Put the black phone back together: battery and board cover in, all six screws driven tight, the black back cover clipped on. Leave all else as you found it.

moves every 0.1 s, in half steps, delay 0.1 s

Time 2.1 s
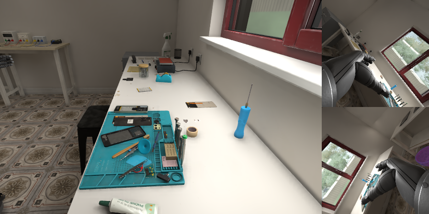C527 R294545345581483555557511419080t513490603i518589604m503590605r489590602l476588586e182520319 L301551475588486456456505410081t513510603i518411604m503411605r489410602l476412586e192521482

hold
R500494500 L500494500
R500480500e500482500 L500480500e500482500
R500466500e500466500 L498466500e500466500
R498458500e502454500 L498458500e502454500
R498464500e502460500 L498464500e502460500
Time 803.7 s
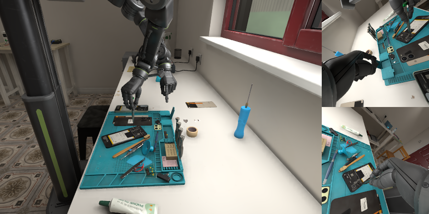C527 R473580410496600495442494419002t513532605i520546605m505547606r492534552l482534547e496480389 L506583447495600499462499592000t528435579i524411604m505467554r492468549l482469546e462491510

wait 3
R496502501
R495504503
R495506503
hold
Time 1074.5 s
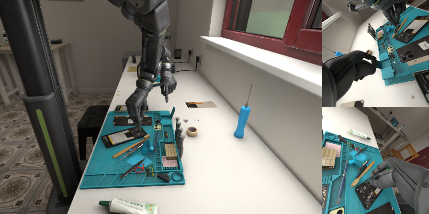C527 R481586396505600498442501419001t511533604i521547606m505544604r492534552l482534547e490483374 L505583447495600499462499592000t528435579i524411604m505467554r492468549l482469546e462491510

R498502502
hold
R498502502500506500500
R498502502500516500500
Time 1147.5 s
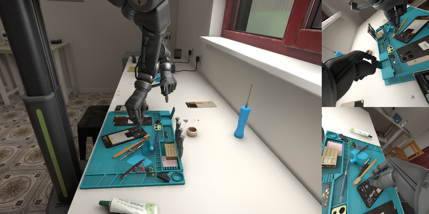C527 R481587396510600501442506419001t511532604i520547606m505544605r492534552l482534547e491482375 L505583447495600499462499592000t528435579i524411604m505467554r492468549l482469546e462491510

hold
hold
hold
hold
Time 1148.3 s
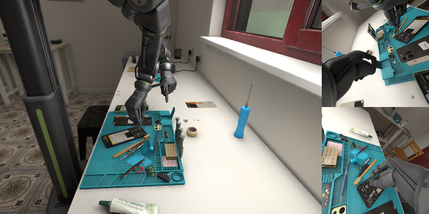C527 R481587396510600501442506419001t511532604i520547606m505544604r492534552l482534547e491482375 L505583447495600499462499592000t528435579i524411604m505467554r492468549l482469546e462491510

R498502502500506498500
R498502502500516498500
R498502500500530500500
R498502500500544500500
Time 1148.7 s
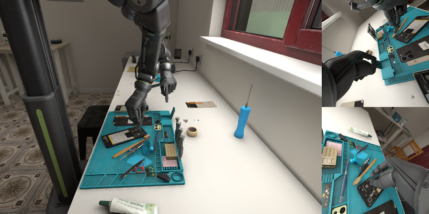C527 R481587396510599501438507422001t511532604i520547606m505544604r492534552l482534547e490482374 L505583447495600499462499592000t528435579i524411604m505467554r492468549l482469546e462491510

R500502500500560500500
R500502502500574500500
R500502502500586500500
R500502502500592500500
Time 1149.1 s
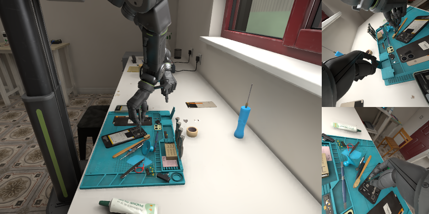C527 R482587396510599497416507446001t511532604i520547606m505544604r492534552l482534547e488483370 L505583447495600499462499592000t528435579i524411604m505467554r492468549l482469546e462491510

R500502502500594500500
R500500500500594500500
R500500500500592500500
R500500500500590500500
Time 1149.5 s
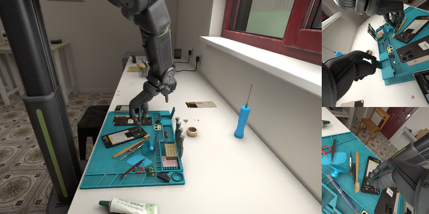C527 R482587396507599492400507494001t511532604i520547606m505544604r492534552l482534547e484483364 L505583447495600499462499592000t528435579i524411604m505467554r492468549l482469546e462491510

R500500500500588500500
R500500500500586500500
R500500500500584498500e475496464
R500500500500582498500
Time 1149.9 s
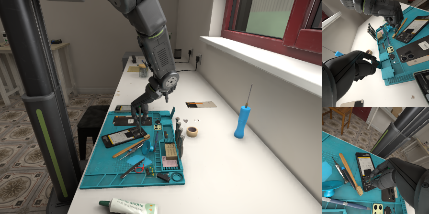C527 R482587396503599490409507541001t511532604i520547606m505544605r492534552l482534547e480483357 L505583447495600499462499592000t528435579i524411604m505467554r492468549l482469546e462491510

R500500500500582498500
R498500498502580500500
R498500498502580500500
R498500500500580500500
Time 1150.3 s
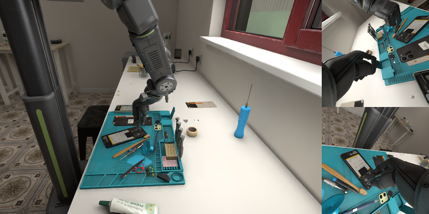C527 R482587396499599490435507576001t511532604i520547606m505544605r492534552l482534547e475481351 L505583447495600499462499592000t528435579i524411604m505467554r492468549l482469546e462491510

R498500500500578500500
R498500500500576500500
R498500498500576500500
R498500500500574500500
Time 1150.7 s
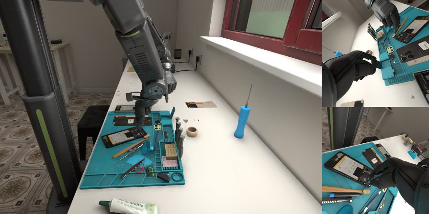C527 R482588396494599491473507596001t511532604i520547606m505544604r492534552l482534547e470480346 L505583447495600499462499592000t528435579i524411604m505467554r492468549l482469546e462491510

R498500498500572500500
R498500500500570498500
R498500500500566498500
R496500499500564498500
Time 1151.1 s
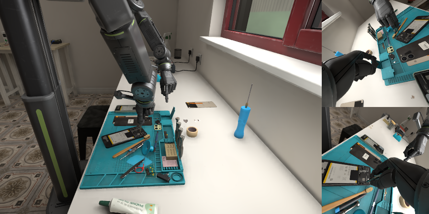C527 R482588396491599494512507599001t511532604i520547606m505544604r492534552l482534547e466479343 L505583447495600499462499592000t528435579i524411604m505467554r492468549l482469546e462491510

R496500499500564500500
R496500499500564500500
R496500499500564500500
R496500499500564500500
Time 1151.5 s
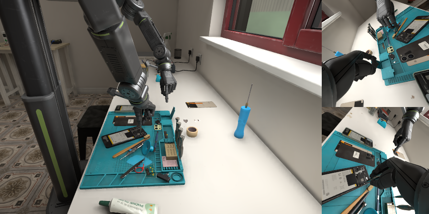C527 R482588395490599497546507589001t511532604i520547606m505544604r492534552l482534547e463479341 L505583447495600499462499592000t528435579i524411604m505467554r492468549l482469546e462491510

R496500499500566500500
R496500501500566500500
R496500501500566500500
R496500501500566500500
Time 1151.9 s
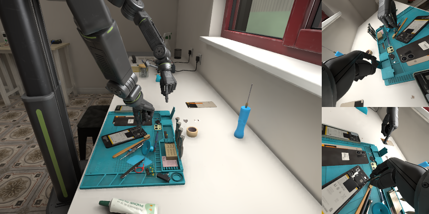C527 R482588395489599501574507567001t511532604i520547606m505544604r492534552l482534547e460480340 L505583447495600499462499592000t528435579i524411604m505467554r492468549l482469546e462491510

R496500501500566498500
R496500499498566498500
R496500499498562500500e496520510
R496500501500558500500
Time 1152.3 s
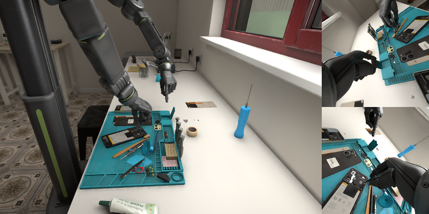C527 R482588395491599505593507536001t511532604i520547606m505544604r492534552l482534547e458483340 L505583447495600499462499592000t528435579i524411604m505467554r492468549l482469546e462491510

R496500501500546500500
R496500501500536500500
hold
hold
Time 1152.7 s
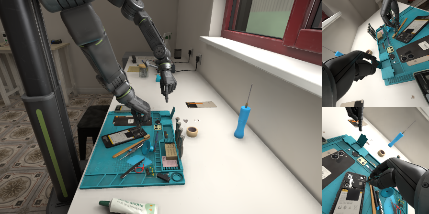C527 R481588395492599507599507511001t511532604i520547606m505544604r492534552l482534547e457485341 L505583447495600499462499592000t528435579i524411604m505467554r492468549l482469546e462491510

hold
hold
hold
hold
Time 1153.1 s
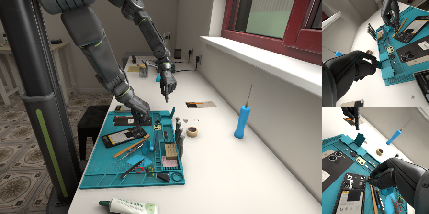C527 R481588395492599507599507508001t511532604i520547606m505544604r492534552l482534547e457485341 L505583447495600499462499592000t528435579i524411604m505467554r492468549l482469546e462491510

hold
hold
hold
hold
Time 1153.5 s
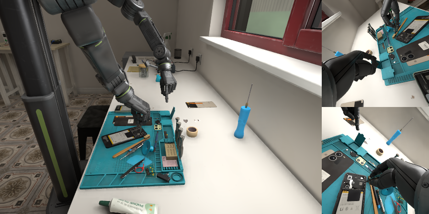C527 R481588395492599507599507508001t511532604i520547606m505544604r492534552l482534547e457485341 L505583447495600499462499592000t528435579i524411604m505467554r492468549l482469546e462491510

hold
hold
hold
hold
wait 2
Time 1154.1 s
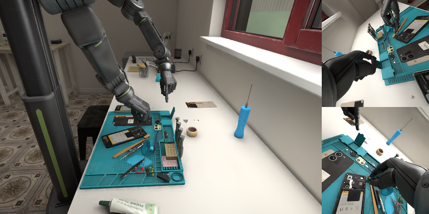C527 R481588395492599507599507508001t511532604i520547606m505544604r492534552l482534547e457485341 L505583447495600499462499592000t528435579i524411604m505467554r492468549l482469546e462491510

hold
hold
hold
hold
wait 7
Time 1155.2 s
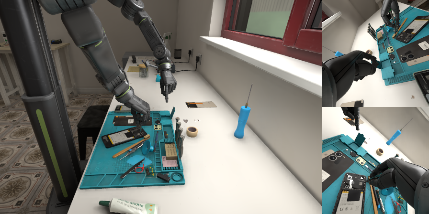C527 R481588395492599507599507508001t511532604i520547606m505544604r492534552l482534547e457485341 L505583447495600499462499592000t528435579i524411604m505467554r492468549l482469546e462491510

hold
hold
hold
hold
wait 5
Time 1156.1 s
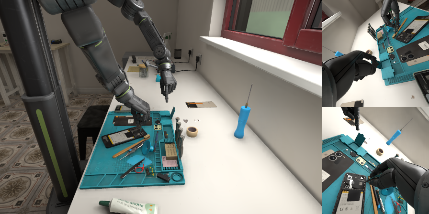C527 R481588395492599507599507508001t511532604i520547606m505544604r492534552l482534547e457485341 L505583447495600499462499592000t528435579i524411604m505467554r492468549l482469546e462491510

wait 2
R498496502
R500494502
R500490502
R500486500500498500500
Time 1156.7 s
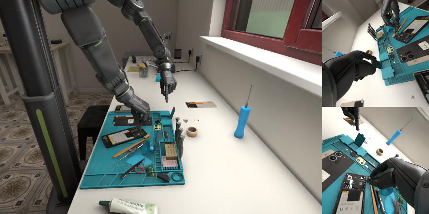C527 R481587395492599507599507508001t511532604i520547606m505544605r492534552l482534547e457485341 L505583447495600499462499592000t528435579i524411604m505467554r492468549l482469546e462491510

R498488500500484500500
R496492499500466500500
R496496501500448498500
R498498500500438498500
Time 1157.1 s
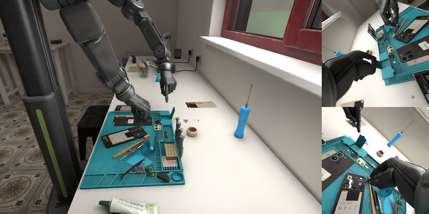C527 R481586395491599506598507519001t511532604i520547606m505544605r492534552l482534547e457483340 L505583447495600499462499592000t528435579i524411604m505467554r492468549l482469546e462491510

R498500502500430500500
R498500500500422500500
R500498502500414500500
R500498502500404500500
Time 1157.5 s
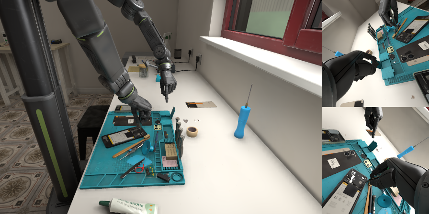C527 R481586395490599503583507555001t511532604i520547606m505544605r492534552l482534547e459479339 L505583447495600499462499592000t528435579i524411604m505467554r492468549l482469546e462491510

R500498502500394500500
R500498502500386500500
R499498504500376500500e556490531
R500498502500368500500
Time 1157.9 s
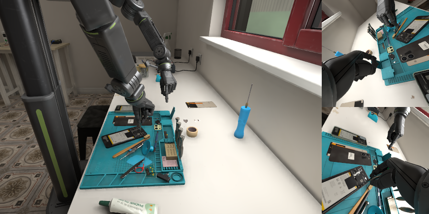C527 R482586396491600497539506592001t511532604i520547606m505544605r492534552l482534547e465477341 L505583447495600499462499592000t528435579i524411604m505467554r492468549l482469546e462491510

R498498500498362500500
R496500499498356500500
R498498502498354500500
R498498502498352502500
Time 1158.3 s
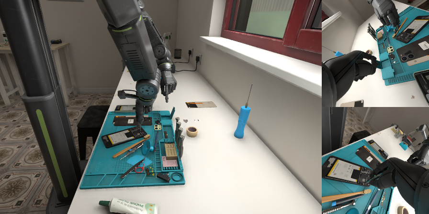C527 R481586396496600492464506593001t511532604i520547606m505544605r492534552l482534547e474478348 L505583447495600499462499592000t528435579i524411604m505467554r492468549l482469546e462491511

R497498504498356502500
R497498504498358500500e561508578
R497500504498364500500
R497498504498370500500
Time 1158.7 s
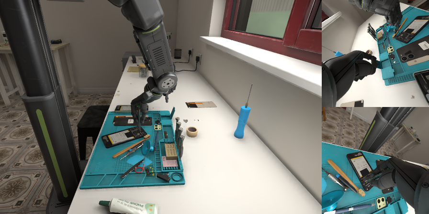C527 R481586396504600491408507539001t511532604i520547606m505544605r492534552l482534547e483480360 L506583447495600499462499592000t528435579i524411604m505467554r492468549l482469546e462491510

R497498504498380500500e533510560
R497498504498390500500
R495500503500400500500
R495500503500408500500
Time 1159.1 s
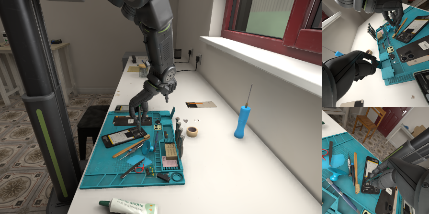C527 R482586396508600495404507474001t511532604i520547606m505544605r492534552l482534547e488481368 L506583447495600499462499592000t528435579i524411604m505467554r492468549l482469546e462491510

R497500504500418500500
R498498502498428498500
R498498502500434498500
R496498501500442500500
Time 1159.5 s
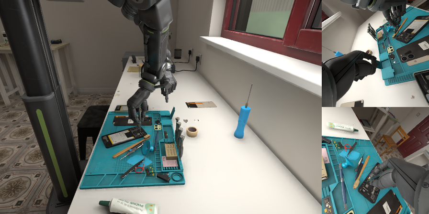C527 R482586396510599499425507434001t511532604i520547606m505544605r492534552l482534547e491481373 L506583447495600499462499592000t528435579i524411604m505467554r492468549l482469546e462491510

R496498501500458500500
hold
R498498502
hold
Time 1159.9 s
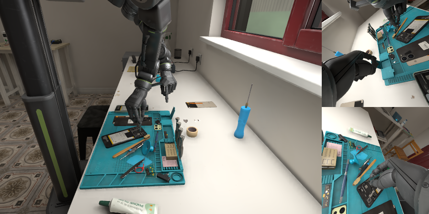C527 R481586396510599502442507419001t511532604i520547606m505544605r492534552l482534547e492481375 L506583447495600499462499592000t528435579i524411604m505467554r492468549l482469546e462491510

hold
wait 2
R501498496500510500500
R504496488500522500500
R508492477500540500500e482498459
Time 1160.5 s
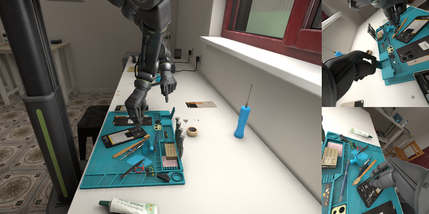C527 R482586396510599501441507420001t511532604i520547606m505544605r492534552l482534547e491480374 L505583447495600499462499592000t528435579i524411604m505467554r492468549l482469546e462491510

R513490468500554500500e474498445
R517488458500570500500
R520486451500580498500
R522484449500588498500
